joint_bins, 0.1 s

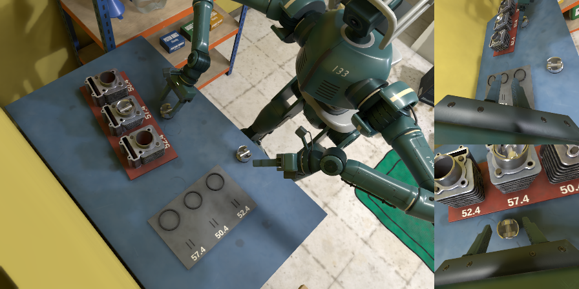R joints 90 57 -109 114 -132 56 71, 522 -242 858, 57 3 -82, 3 -100 -1, 66. L joints 116 74 -118 139 -117 32 -25, 420 146 1003, 58 -58 -57, -70 0 -71, 22. Torso joints 348. Base. Camera 834 380 1866, -34 -35 -87, -85 51 13

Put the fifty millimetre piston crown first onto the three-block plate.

125 127 128 126 125 126 129 154 128 128 128 128 128 128 128 52 128 128 128 128
